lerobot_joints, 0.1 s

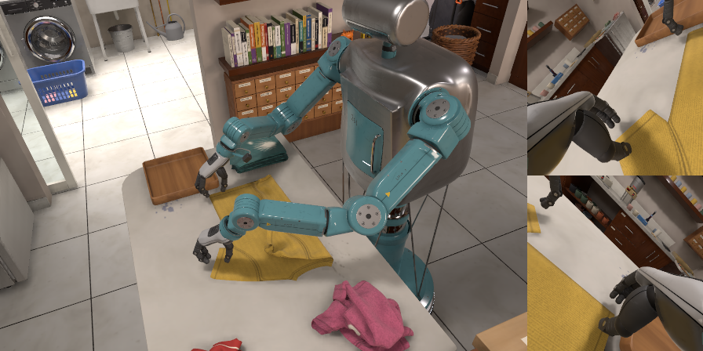R joints 45 15 -34 92 13 -83 33, 598 -147 43, 0 0 -100, 100 0 0, 39, tips 15 20 125, 21 74 125, 4 74 125. L joints 62 15 -39 62 43 -64 -7, 667 138 42, 0 0 -100, -86 51 0, 39, tips 15 -20 124, 21 -74 125, 4 -74 125. Torso joints 272. Base. Camera 758 908 899, -24 -76 -61, -93 35 -7
{"right_j1.pos": 45.3, "right_j2.pos": 15.5, "right_j3.pos": -33.6, "right_j4.pos": 91.9, "right_j5.pos": 12.5, "right_j6.pos": -82.6, "right_j7.pos": 33.3, "right_grip.pos": 41, "right_thumb_x.pos": 15.2, "right_thumb_y.pos": 19.7, "right_thumb_z.pos": 124.8, "right_index_x.pos": 21.1, "right_index_y.pos": 74.2, "right_index_z.pos": 125.4, "right_middle_x.pos": 4.0, "right_middle_y.pos": 74.2, "right_middle_z.pos": 125.5, "left_j1.pos": 61.6, "left_j2.pos": 15.0, "left_j3.pos": -38.5, "left_j4.pos": 61.5, "left_j5.pos": 43.1, "left_j6.pos": -63.7, "left_j7.pos": -7.0, "left_grip.pos": 41, "left_thumb_x.pos": 15.1, "left_thumb_y.pos": -20.0, "left_thumb_z.pos": 124.4, "left_index_x.pos": 21.0, "left_index_y.pos": -74.2, "left_index_z.pos": 124.9, "left_middle_x.pos": 4.3, "left_middle_y.pos": -74.3, "left_middle_z.pos": 125.2, "t1.pos": 272.3, "forward.pos": 0.0, "left.pos": 0.0, "turn_left.pos": 0.0}

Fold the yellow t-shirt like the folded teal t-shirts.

{"right_j1.pos": 45.1, "right_j2.pos": 15.5, "right_j3.pos": -33.6, "right_j4.pos": 91.5, "right_j5.pos": 12.5, "right_j6.pos": -82.0, "right_j7.pos": 33.2, "right_grip.pos": 42, "right_thumb_x.pos": 15.3, "right_thumb_y.pos": 19.5, "right_thumb_z.pos": 124.8, "right_index_x.pos": 21.1, "right_index_y.pos": 74.5, "right_index_z.pos": 125.4, "right_middle_x.pos": 4.0, "right_middle_y.pos": 74.5, "right_middle_z.pos": 125.4, "left_j1.pos": 61.5, "left_j2.pos": 14.9, "left_j3.pos": -38.5, "left_j4.pos": 60.8, "left_j5.pos": 43.1, "left_j6.pos": -63.1, "left_j7.pos": -7.4, "left_grip.pos": 41, "left_thumb_x.pos": 15.2, "left_thumb_y.pos": -19.8, "left_thumb_z.pos": 124.3, "left_index_x.pos": 21.0, "left_index_y.pos": -74.2, "left_index_z.pos": 124.9, "left_middle_x.pos": 4.3, "left_middle_y.pos": -74.4, "left_middle_z.pos": 125.2, "t1.pos": 272.3, "forward.pos": -0.1, "left.pos": 0.0, "turn_left.pos": 0.0}
